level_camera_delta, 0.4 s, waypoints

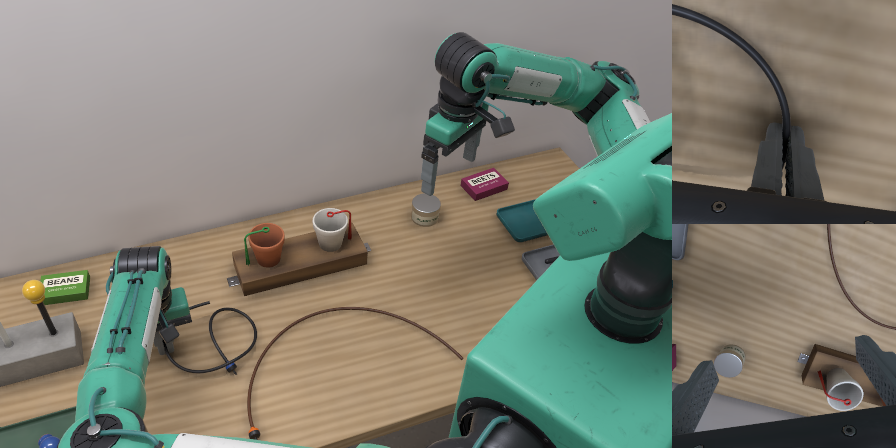R 196 760 903, 0 100 0, -67 0 -74, 110. L -305 1034 736, 0 100 0, -94 0 -34, 4. Camera 1059, 0 70 71, 100 0 0

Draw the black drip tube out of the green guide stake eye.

R500500500500500500500 L500500500500500500526
